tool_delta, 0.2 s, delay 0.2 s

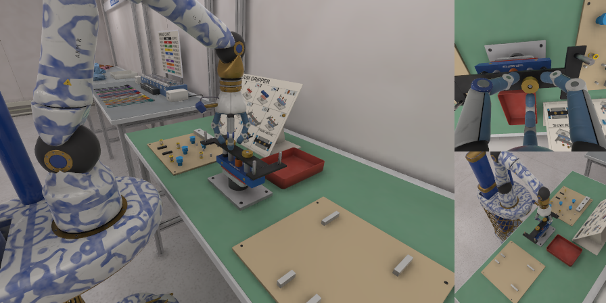R 7 275 629, 0 100 0, 2 0 100, 42, tips 0 -29 147, 25 14 147, -25 14 147. Base. Camera 1269, -1 44 90, 100 1 0

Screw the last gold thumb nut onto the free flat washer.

R500500500501500397489t500505500i495497500m505497500 B500500500
